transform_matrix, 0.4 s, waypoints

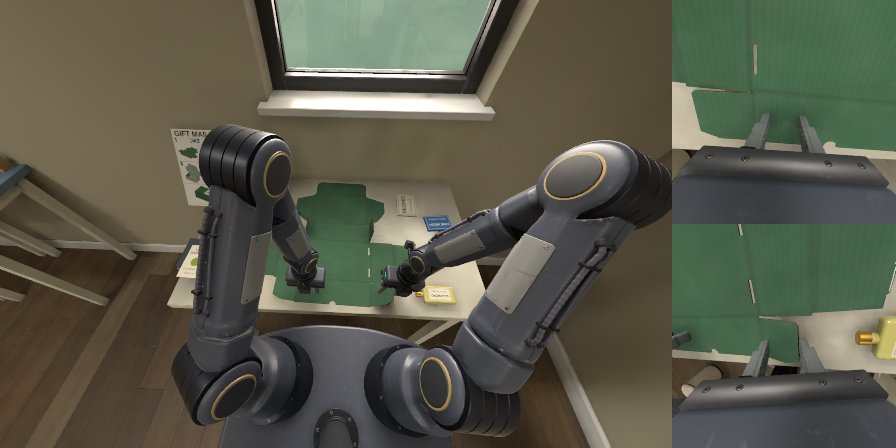R 310 -144 41, 0 25 -97, -1 -97 -25, 42. L 309 107 15, 0 0 -100, -1 -100 0, 40. Base. Head 3 54. Camera 44 3 750, 59 4 -81, 6 -100 0
right matrix: 1.000 -0.009 -0.003 0.310 -0.008 -0.969 0.248 -0.144 -0.005 -0.248 -0.969 0.041; gripper: 0.042
left matrix: 1.000 -0.009 -0.002 0.309 -0.009 -1.000 0.001 0.107 -0.002 -0.001 -1.000 0.015; gripper: 0.040
base: 0.000 0.000 0.000
head: 0.061 0.943

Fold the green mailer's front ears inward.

right matrix: 1.000 -0.006 0.005 0.310 -0.007 -0.961 0.276 -0.096 0.004 -0.276 -0.961 0.079; gripper: 0.040
left matrix: 1.000 -0.009 -0.002 0.310 -0.009 -1.000 -0.002 0.107 -0.002 0.002 -1.000 0.009
head: 0.060 0.943
